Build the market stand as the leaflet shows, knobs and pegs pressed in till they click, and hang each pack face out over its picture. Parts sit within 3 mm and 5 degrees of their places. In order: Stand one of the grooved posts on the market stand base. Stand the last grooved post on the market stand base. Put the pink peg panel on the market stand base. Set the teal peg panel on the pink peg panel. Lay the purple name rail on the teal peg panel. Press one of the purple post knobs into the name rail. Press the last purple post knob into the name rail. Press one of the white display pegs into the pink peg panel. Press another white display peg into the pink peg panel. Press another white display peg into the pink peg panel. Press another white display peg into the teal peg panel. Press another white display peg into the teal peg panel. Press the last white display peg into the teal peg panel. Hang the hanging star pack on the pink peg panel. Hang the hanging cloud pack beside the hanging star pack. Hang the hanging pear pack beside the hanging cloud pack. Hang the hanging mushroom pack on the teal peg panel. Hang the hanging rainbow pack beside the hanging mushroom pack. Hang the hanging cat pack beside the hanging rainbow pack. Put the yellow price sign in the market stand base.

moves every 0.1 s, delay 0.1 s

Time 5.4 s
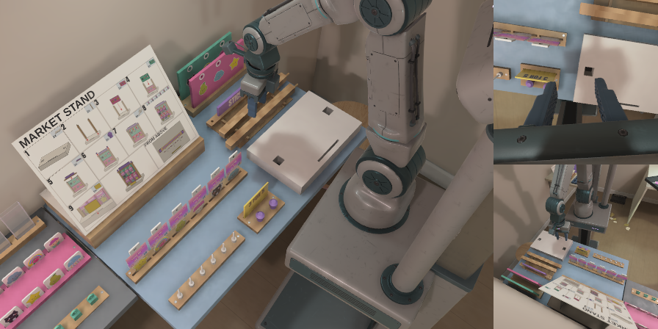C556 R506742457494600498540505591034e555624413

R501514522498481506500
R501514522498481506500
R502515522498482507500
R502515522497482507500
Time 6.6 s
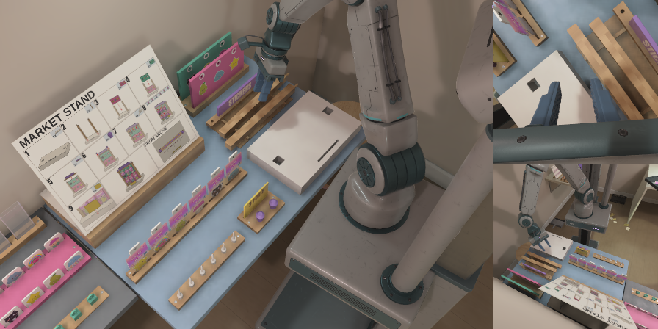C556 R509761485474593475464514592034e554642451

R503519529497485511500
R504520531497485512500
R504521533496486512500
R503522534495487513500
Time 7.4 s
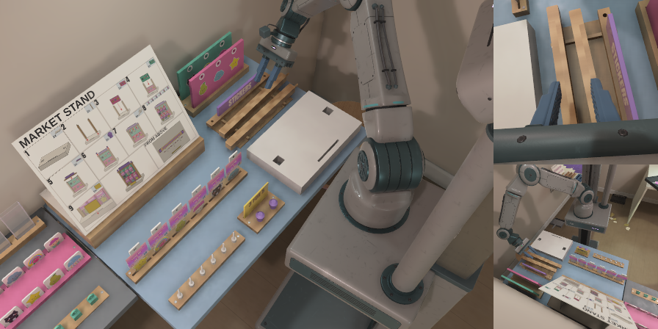C556 R512778512459578452428504569034e565677482

R502527520497494508500
R501523510499497504500
R500513502
hold
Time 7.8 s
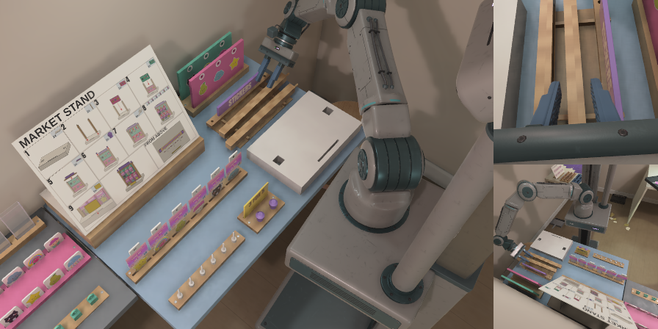C556 R513789519456571446422500563034e566692487

hold
hold
R500500500
R500501500
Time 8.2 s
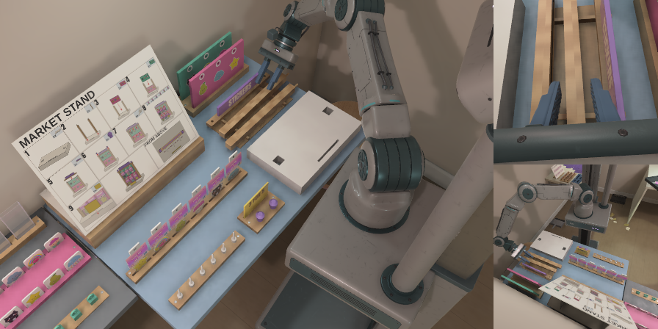C556 R513789519456571446422499563034e566692487

R500507499500500501500
R501514498499501501500
R501522498
R501525499
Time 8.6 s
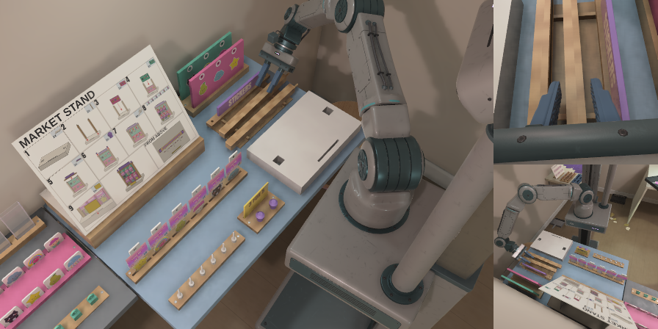C556 R513794518454571446423499564034e566696488

R500523500
R500518500
R500510500
hold
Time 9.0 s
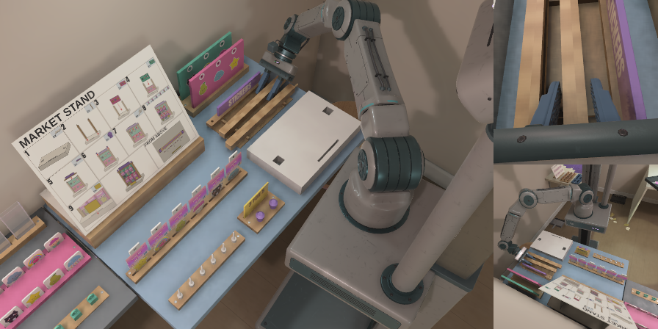C556 R513802518455571446423500564034e566702489

R499500500
hold
hold
R500500500500500500466
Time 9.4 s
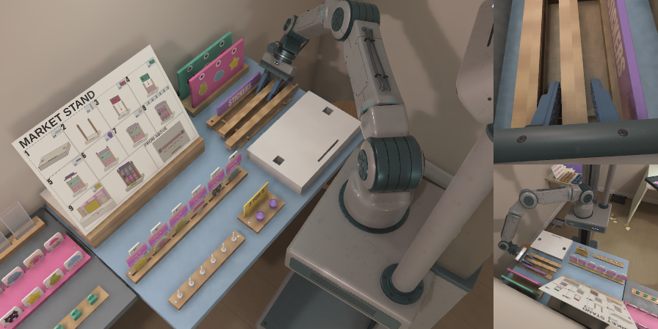C556 R513802518455571446423499564034e566702489

hold
hold
hold
R501494500
R501483500
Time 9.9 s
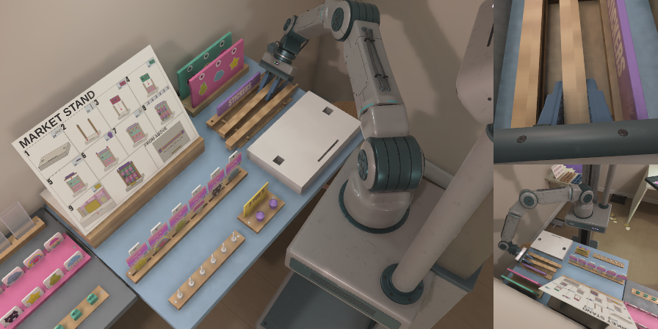C556 R513801518455571446423500564024e566701489

R504473497501502497500
R510467493501506493500
R516468489501509488500
R519471486501510485500e495449482
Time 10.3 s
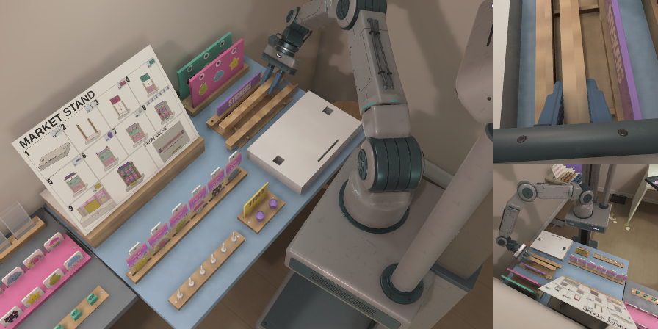C556 R517790516457575450428505569024e567686485

R518475485501511484500e490452479
R515475484501511484500
R514475484501511484500
R512475483501511484500
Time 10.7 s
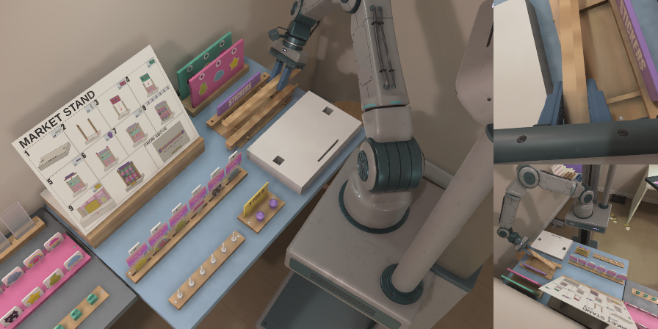C556 R523780510468585458443518580024e563667476

R510475483501512484500
R509474482501512484500
R508474481501511484500
R506475480501511484500
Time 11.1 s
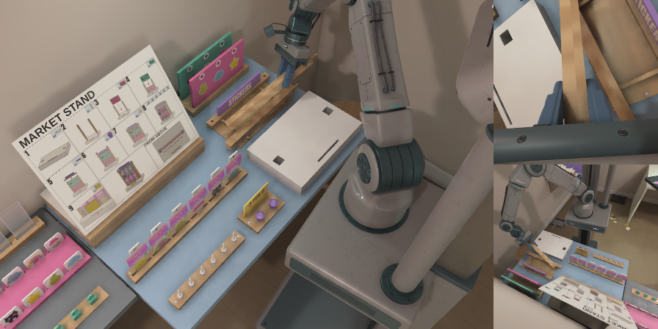C556 R527769502481591464462527588024e557653464

R505476479501511483500
R504476478501511483500
R504476477501511484500
R503476476501512484500
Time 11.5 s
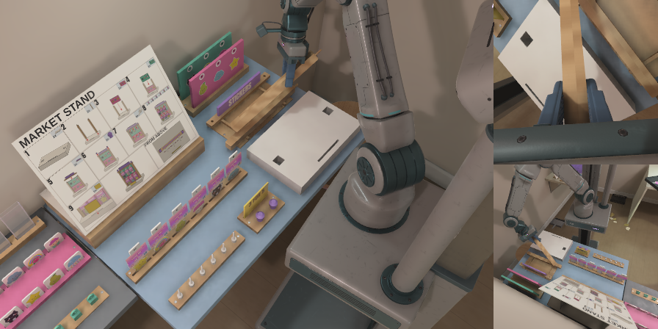C556 R529760494497594467484532593024e550643452

R502477475501512484500
R501479475501511484500
R500480474501511484500
R500480474501512484500
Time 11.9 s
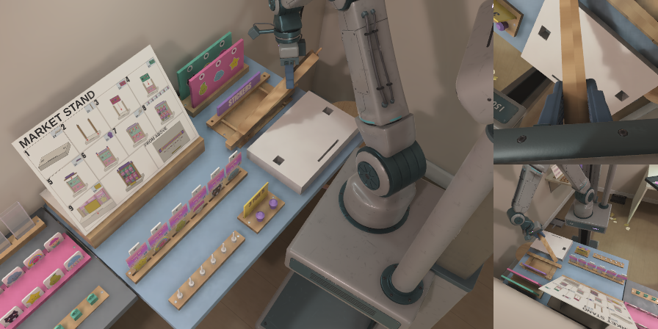C556 R529751483513594468506531595024e546637441

R499481473501512484500
R499483472501511484500
R499485472501511484500
R498486472501512484500
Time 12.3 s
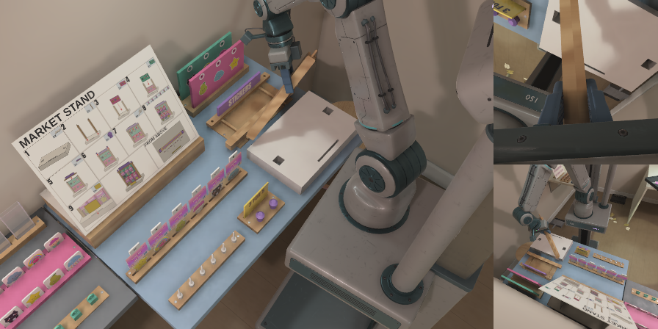C556 R529744472528590467528526593024e543634432

R497487473501512484500
R496488474501512484500
R496490475501512484500
R495492475501512484500
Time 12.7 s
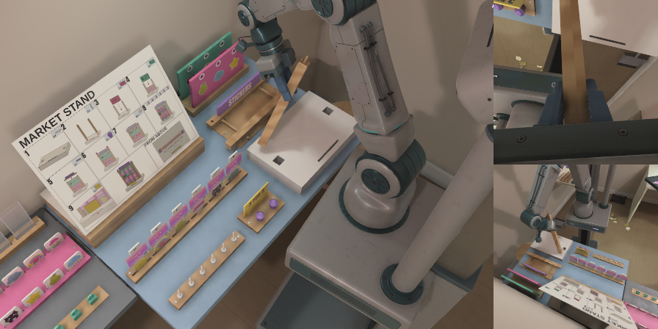C556 R527739461541583462548515586024e539633427

R495495477501511484500
R494498478501511484500
R495504483501509487500
R496514489500506492500
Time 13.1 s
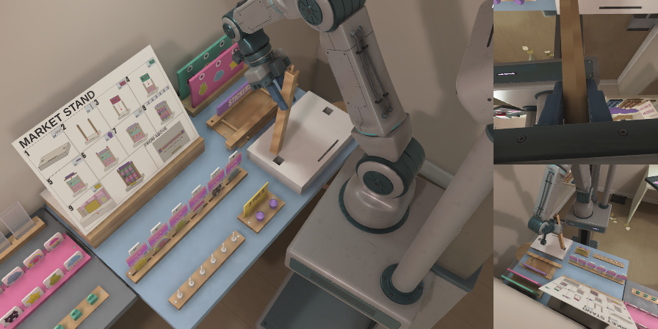C556 R525739453552573456562502578024e533636426

R498516495500503497500
hold
R500502500500500500500
hold
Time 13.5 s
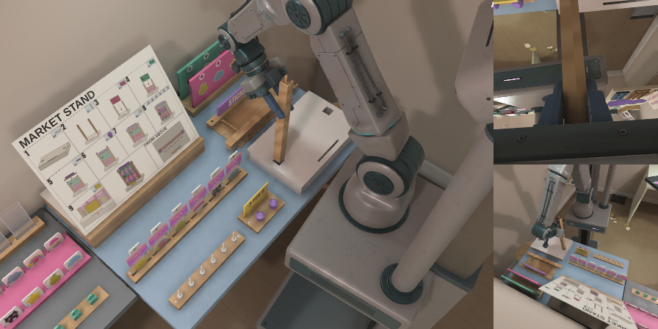C556 R525743451553572455565500576024e530638427

hold
R500502500500501500500
R500504499
R500507499
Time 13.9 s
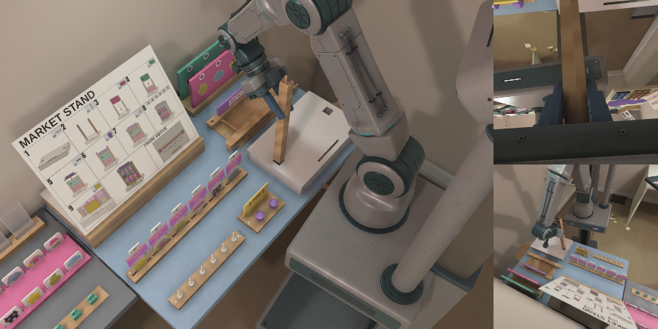C556 R525744451553572454565500576024e529638428

R500508500
R500511500e491506501
R500514500e490507502
R499516500
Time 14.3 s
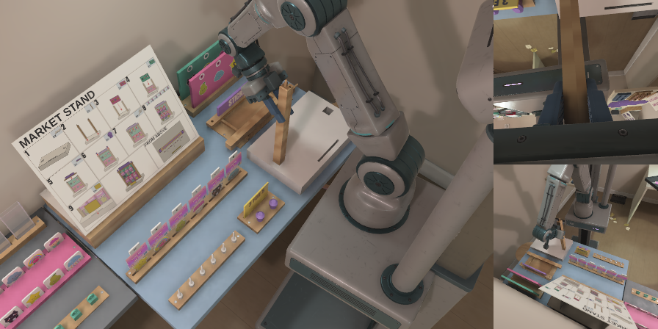C556 R525748451553572454565500576024e526641428

R500516500
R500513500500500500500
R500509500
R500505500
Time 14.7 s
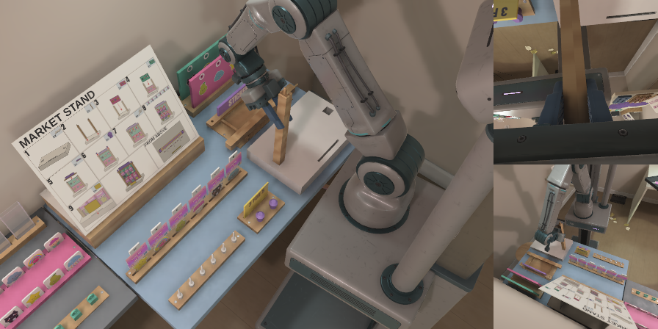C556 R524754451553572454565500576024e524643430

R500502500
hold
hold
R500500500500500500513
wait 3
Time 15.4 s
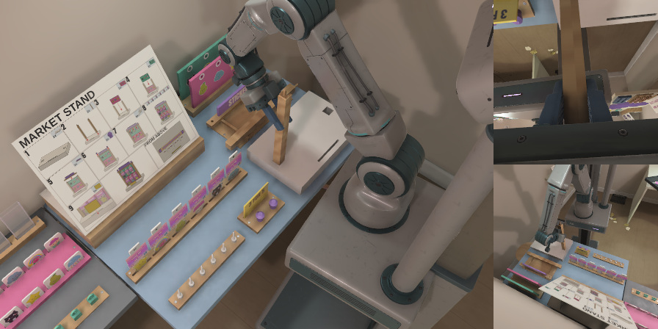C556 R524754451553572454565500576024e523644431

hold
hold
R497496503
R491488507
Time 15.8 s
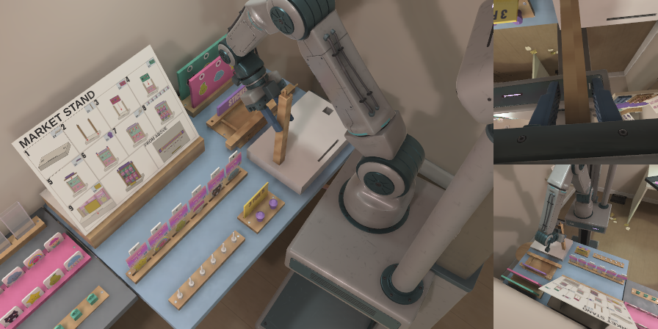C556 R524754451553572454565500576037e523644431

R485480515500501500500
R480475522500503500500
R484482526499508500500
R494498526498514500500
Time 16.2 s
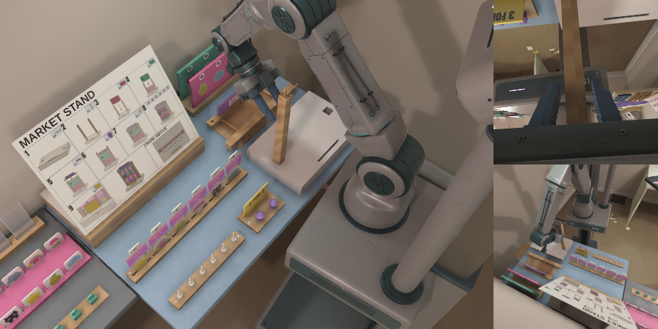C556 R518746458552572453567500574037e524644432

R504512524498519500500
R507518524498520500500
R507518523497520500500
R506517524497520500500
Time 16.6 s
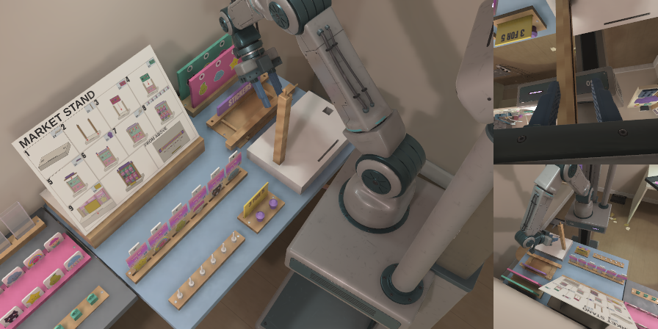C556 R519750468538570440584502555037e524652444

R506517524498520500500
R505517524498519500500
R505517524498519500500
R505517525498520500500
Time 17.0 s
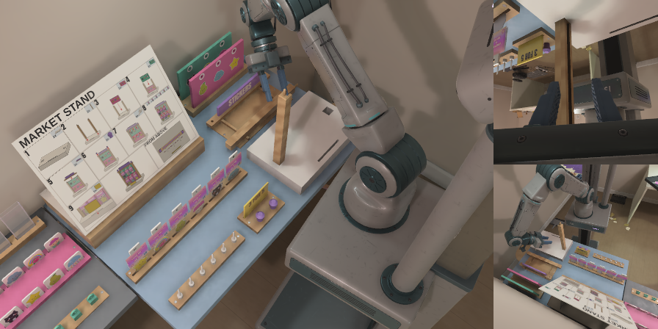C556 R521757477520567429595503530037e527661456

R506516526497520500500
R505517526497520500500
R505517526498520500500
R505517525498519500500
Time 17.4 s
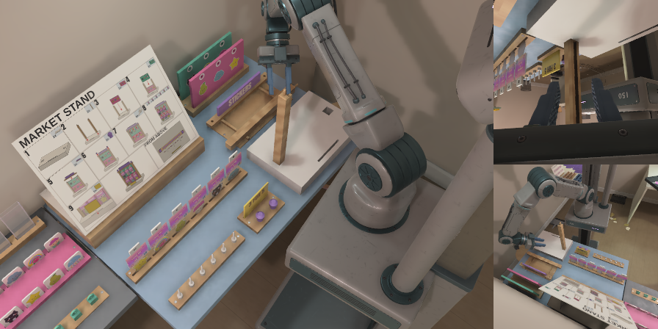C556 R524764488499564423600504502037e532670467

R505516526498519500500
R505517526498520500500
R505517527498520500500
R505517527498520500500
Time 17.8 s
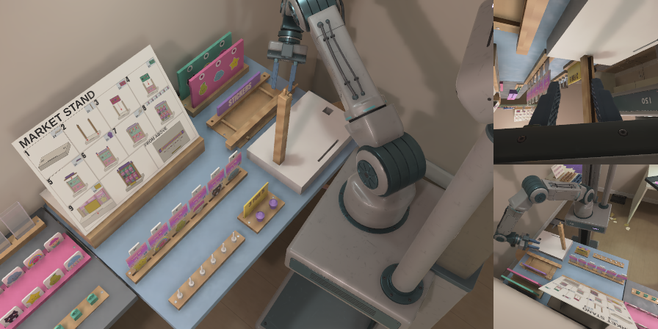C556 R526771499478562425597503475037e539679476

R505517528498520500500
R505517528497520500500
R505518527497519500500
R505521526498518500500
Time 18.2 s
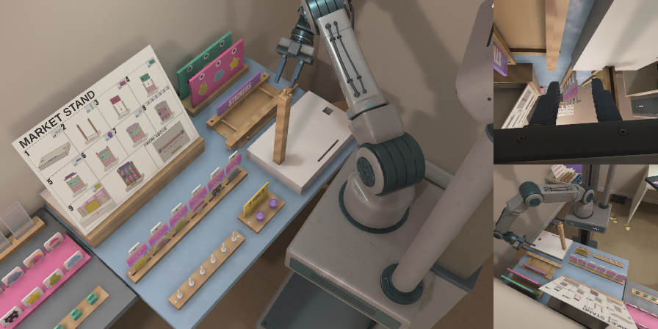C556 R528778510458559431586501449037e548689482

R504524521499515500500
R502525513499509500500
R501519506500504500500
R500510501
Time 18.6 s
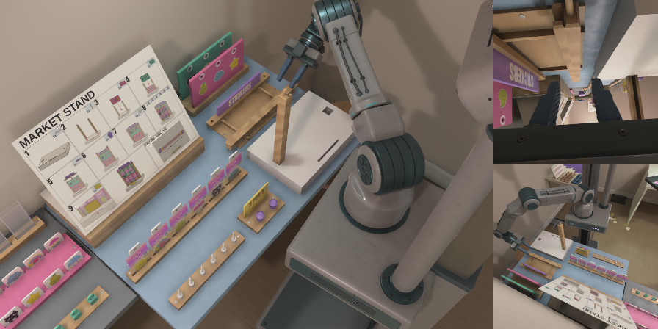C556 R529787517447557438576500435037e553698486

R500502500
hold
hold
R500507501
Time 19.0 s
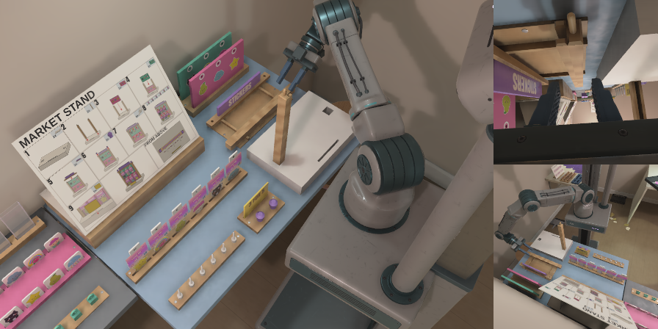C556 R529789517447558438576500435037e553698486

R501514501
R501522501
R501524501
R500523501
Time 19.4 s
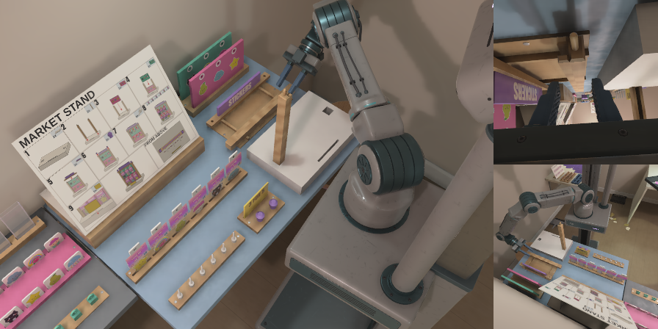C556 R530795518447558438576500435037e554705487

R500518501
R500511500
hold
hold
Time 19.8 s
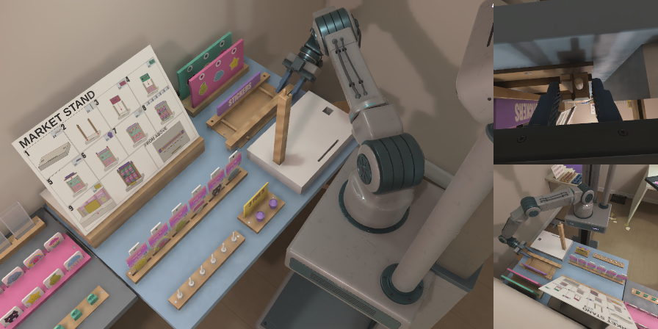C556 R530801518447558438576500435037e554709488

hold
R500500500501500500464
hold
hold
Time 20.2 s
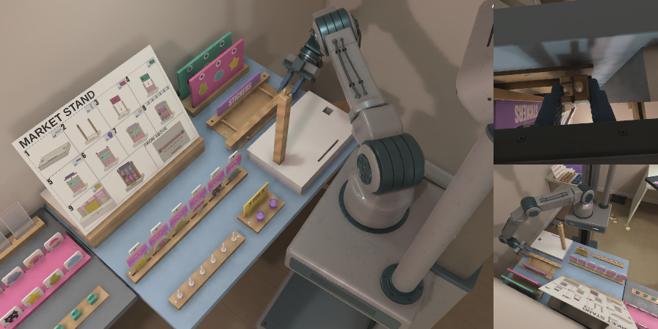C556 R530801518447558439576501435023e554709488

hold
R500494500e495497499
R500484500
R502471502503500500500
R507461506508500499500
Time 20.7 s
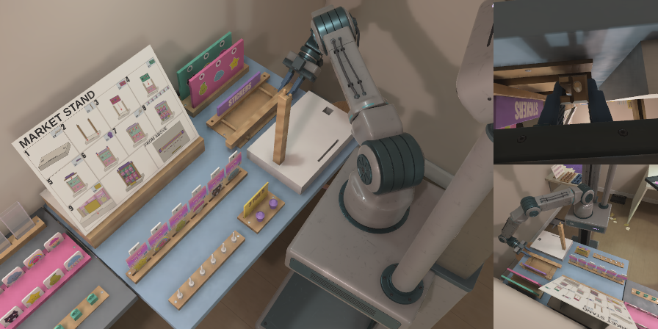C556 R529797518447559439576501435024e553703487

R512456509513499499500
R514457509516498498500
R515459507518498497500
R515460506519499497500
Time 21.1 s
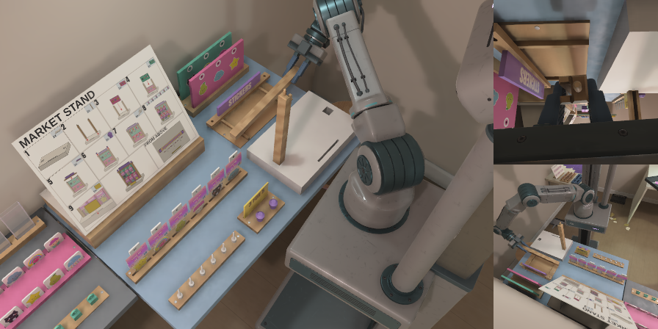C556 R534781522449571451577512437024e551681481

R514461505519498498500
R513463505518496498500
R511465504518494498500
R510466504517493498500e498465475
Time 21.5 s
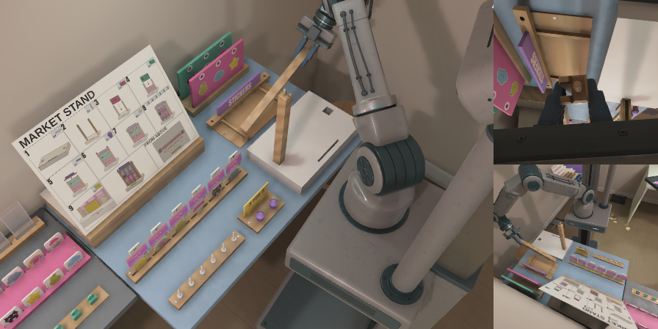C556 R540765524454584470580525445024e552662470

R508468503517491499500
R507470504516490499500
R506472503516489499500
R506473501515489499500
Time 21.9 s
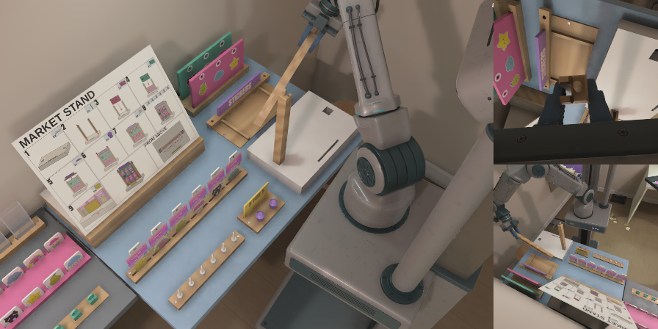C556 R543753526459590486586534463024e552650460

R505474500515488499500
R504476499514488499500
R504477497514487499500
R504478495514487499500
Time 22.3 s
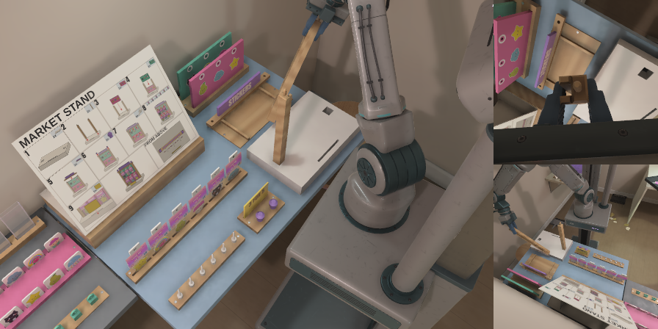C556 R545742526462592499592537486024e554641451

R504478494514487499500
R504480493513487498500
R504482492513486498500
R505483490513486498500
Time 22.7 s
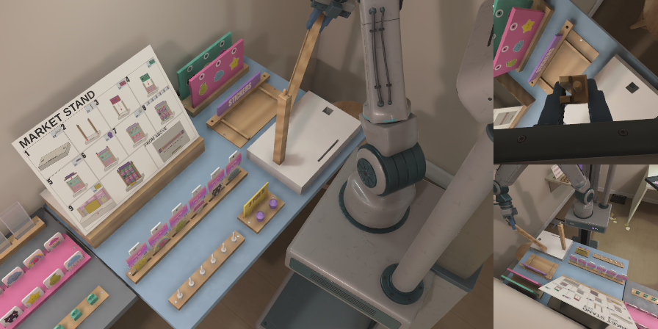C556 R547734523464593510593535510024e558634441

R506484488513486498500
R507484486512486498500
R507486485512485499500
R509487484513485499500
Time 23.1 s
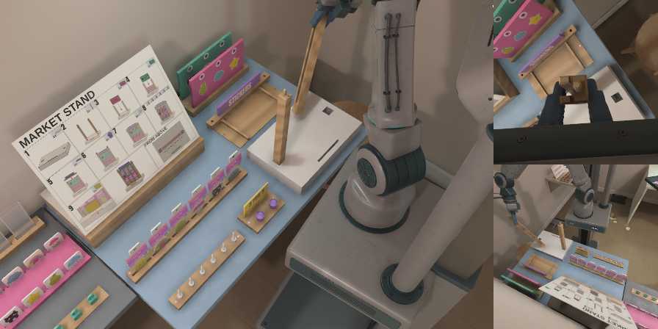C556 R549728518464591520590528535024e564628430

R510489483513486498500
R511490481513486498500
R512491480513486498500
R514492480513486498500
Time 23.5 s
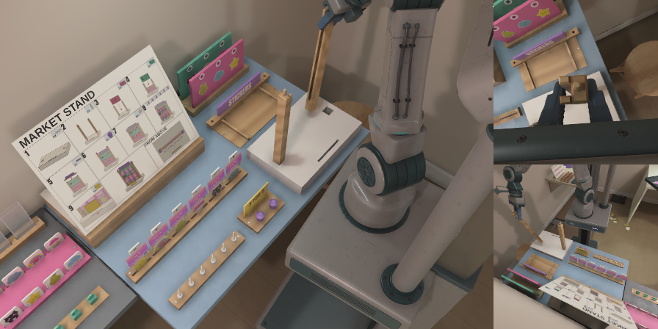C556 R554723511461587529581517556024e570623419

R515495479512486498500
R515499479512486498500
R514506483510489499500
R510514489506493499500
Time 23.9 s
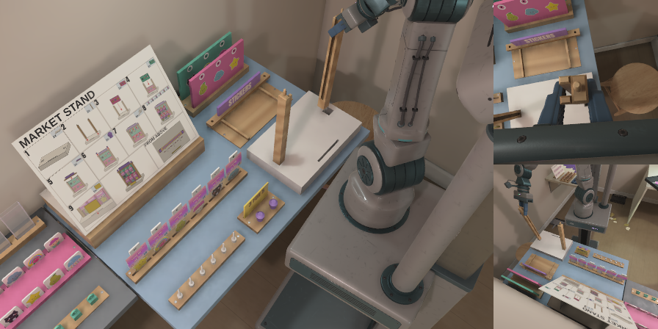C556 R560722503458583537569503572024e574621410

R505516495503496499500
R501510499
hold
hold
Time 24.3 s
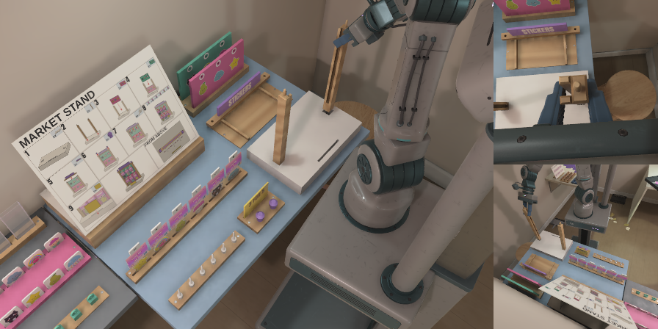C556 R562727501457582538565499576024e574622412

hold
R500502500
R501505499501501500500
R501507499
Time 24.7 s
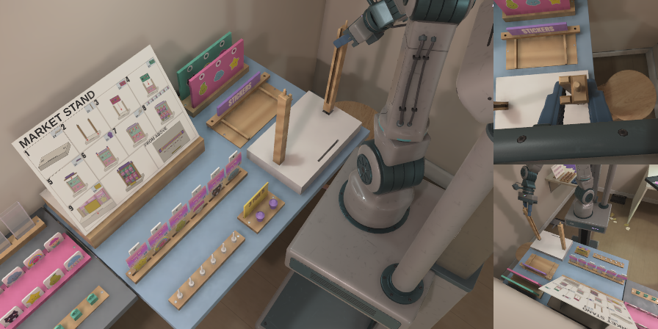C556 R562727501457582538565499576024e574622413

R501508500
R500511500
R500514500
R500516500
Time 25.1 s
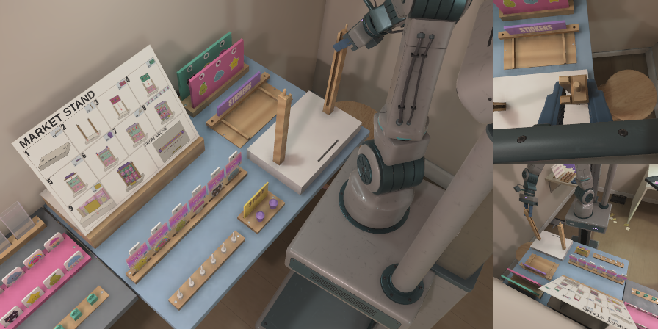C556 R562731501457582539566499575024e573623416

R500516500
R500513500
R501509501
R501504500
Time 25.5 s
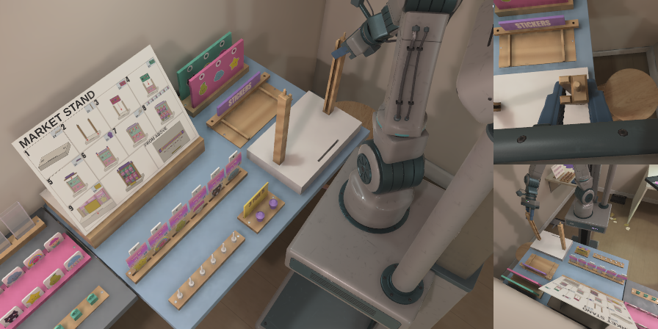C556 R562737501457582539566499575024e572624421

hold
R500500500
hold
hold
R500500500500500500513
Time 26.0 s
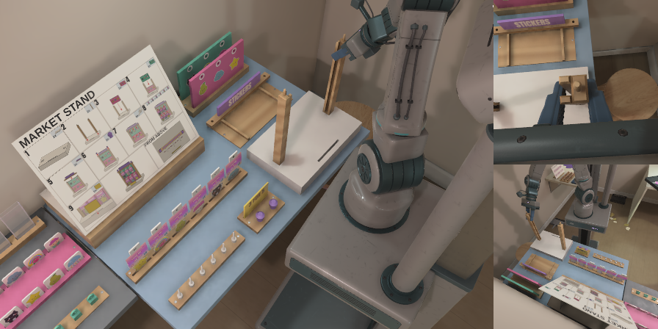C556 R562738501457582539566499575024e572624421

hold
hold
hold
R502496498
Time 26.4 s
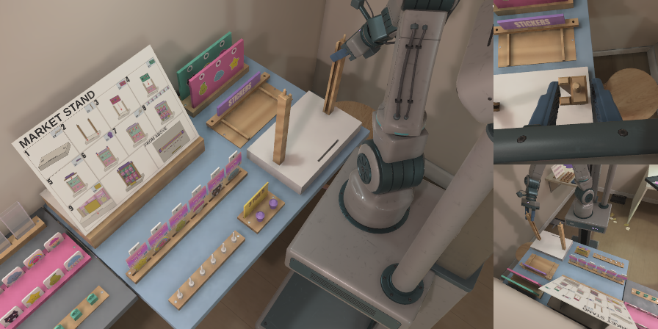C556 R562738501457582539566499575037e572624421

R507487494
R512474491
R514462490499500500500
R504459501497500499500
